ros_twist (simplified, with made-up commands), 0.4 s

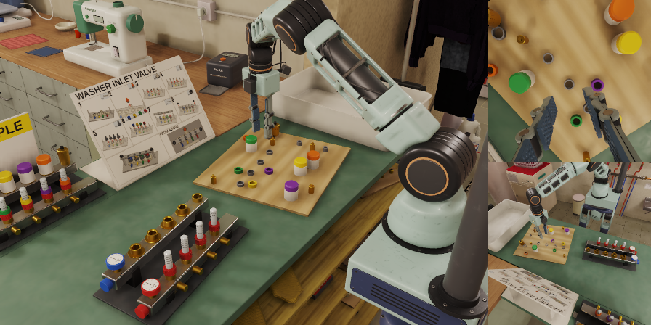R 594 -233 135, -1 -4 -100, -98 19 0, 40. Base. Camera -152 758 765, 54 -66 -52, -78 -63 -1

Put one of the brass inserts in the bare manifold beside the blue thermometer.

twist: {linear: {x: 0.073, y: -0.209, z: -0.032}, angular: {x: 0.00, y: 0.02, z: 0.56}}
gripper: {position: 0.040}
cmd_vel: {linear: {x: 0.000, y: 0.000}, angular: {z: 0.000}}
